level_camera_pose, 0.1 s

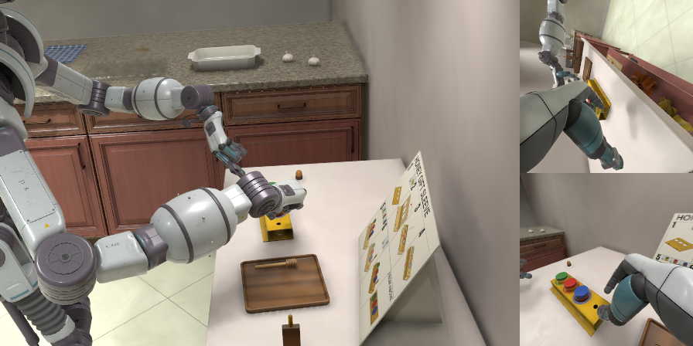R -2 852 1445, -17 83 54, 88 -12 47, 15, tips 21 33 153, 23 83 155, 8 54 93. L -118 875 1808, 67 74 5, 2 -8 100, 74, tips 21 6 153, 22 -122 154, 9 -54 93. Camera 1815, -3 45 89, 100 7 0
R499713611483583554588488547015t500500500i500500500m500500500 L470719702567574505502492600074t500500500i500500500m500500500

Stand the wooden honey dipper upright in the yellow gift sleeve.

R500713608476585547578488562016t500499500m500500499 Lt500499500
